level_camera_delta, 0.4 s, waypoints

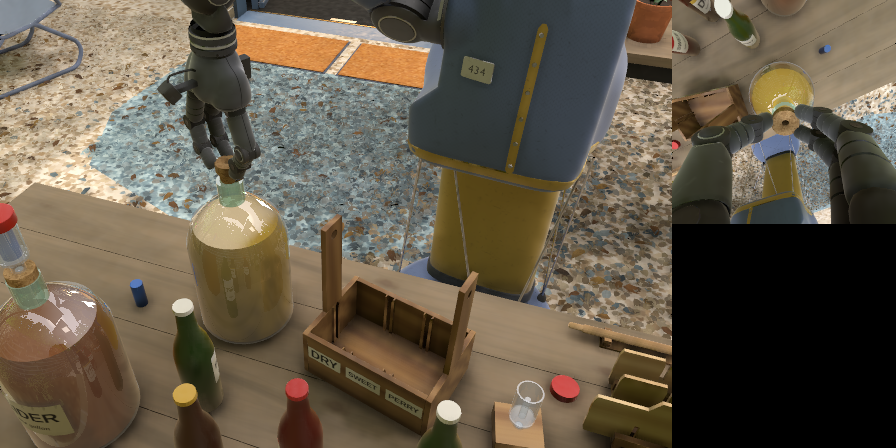R -163 501 742, -3 100 4, -65 -5 76, 26, tips 0 -25 176, 15 23 178, -15 24 178. Base. Camera 1560, 0 65 76, 100 0 0

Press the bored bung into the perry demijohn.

R499508502500500500485t500509497i500493499m500492498 B500500500
